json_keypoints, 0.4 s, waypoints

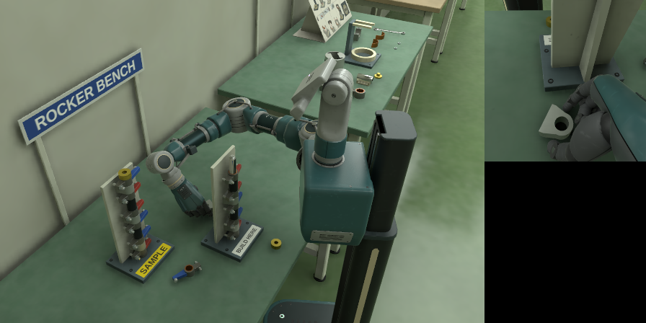R 402 -158 761, -31 -37 -88, -60 79 -13, 28, tips 15 17 124, 15 77 125, 6 44 74, -10 40 66, -21 39 59. Base. Camera 186 912 1825, 7 -78 -63, -100 -9 0
{"arm": {"points": [439.1, -113.7, 865.7, 416.9, -177.6, 763.7, 388.0, -139.3, 757.5], "thumb": [15.4, 16.8, 124.4], "index": [15.3, 76.8, 124.9], "middle": [6.0, 43.7, 74.0], "ring": [-9.6, 40.3, 66.2], "little": [-21.4, 39.2, 59.4]}, "base": [0.0, 0.0, 0.000]}

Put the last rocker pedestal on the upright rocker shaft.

{"arm": {"points": [438.9, -113.5, 865.2, 413.0, -172.3, 762.2, 391.7, -144.1, 757.7], "thumb": [15.4, 27.5, 124.4], "index": [15.3, 67.7, 124.9], "middle": [5.8, 43.8, 73.7], "ring": [-9.7, 40.3, 65.6], "little": [-21.2, 39.1, 59.0]}}
